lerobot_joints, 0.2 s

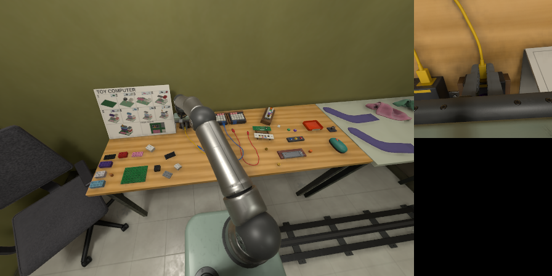R joints -19 68 0 50 0 62 17, 706 226 26, 1 0 -100, -2 100 0, 11. Torso joints 502. Base. Head -6 50. Camera 8 142 729, 64 -7 -77, -11 -99 0
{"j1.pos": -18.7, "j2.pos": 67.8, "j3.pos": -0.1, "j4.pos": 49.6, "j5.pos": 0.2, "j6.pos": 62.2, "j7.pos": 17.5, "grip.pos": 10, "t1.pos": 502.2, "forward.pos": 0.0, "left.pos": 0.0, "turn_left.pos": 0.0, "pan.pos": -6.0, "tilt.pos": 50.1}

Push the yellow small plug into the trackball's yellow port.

{"j1.pos": -18.8, "j2.pos": 68.4, "j3.pos": -0.3, "j4.pos": 48.7, "j5.pos": 0.0, "j6.pos": 61.7, "j7.pos": 17.5, "grip.pos": 0, "t1.pos": 502.0, "forward.pos": 0.0, "left.pos": 0.1, "turn_left.pos": 0.0, "pan.pos": -6.1, "tilt.pos": 50.1}
